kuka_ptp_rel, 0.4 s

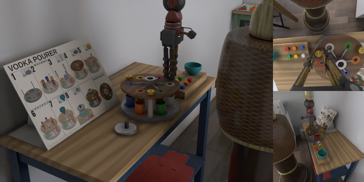R joints 9 39 6 136 -14 -1 16, 390 -54 957, 0 0 -100, 19 98 0, 25. Torso joints 414. Camera 37 1176 1448, 35 -84 -41, -93 -38 -1

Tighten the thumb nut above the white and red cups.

PTP_REL {A1 0.21, A2 0.40, A3 -0.56, A4 0.29, A5 12.37, A6 -0.12, A7 12.47}
GRIP(16.0)
